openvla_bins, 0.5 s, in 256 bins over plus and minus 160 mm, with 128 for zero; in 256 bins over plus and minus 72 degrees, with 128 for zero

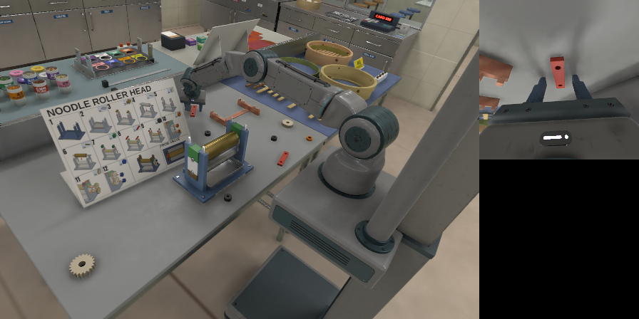R -213 -240 1359, -11 35 93, -99 -8 -8, 52. Base. Camera 717, 12 -77 -63

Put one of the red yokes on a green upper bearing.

128 131 130 128 129 129 28 128 128 128
